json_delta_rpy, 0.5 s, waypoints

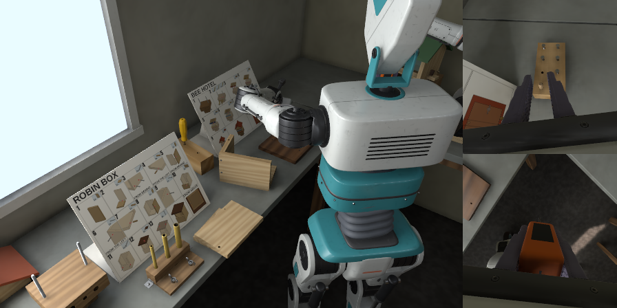R 438 -202 336, 0 0 -100, -23 -97 0, 42. L 743 105 59, 62 -34 -70, -48 -88 0, 27. Base. Camera -776 497 985, 79 -8 -61, -10 -99 -1

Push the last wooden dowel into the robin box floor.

{"right": {"position": {"x": -0.1, "y": -0.1, "z": 0.9}, "grip": 0.25}, "left": {"position": {"x": 1.2, "y": -0.5, "z": -7.6}, "rotation": {"roll": 0.1, "pitch": -0.2, "yaw": 0.1}, "grip": 0.00}, "base": {"forward": 0.0, "left": -0.1, "turn_left": 0.0}}
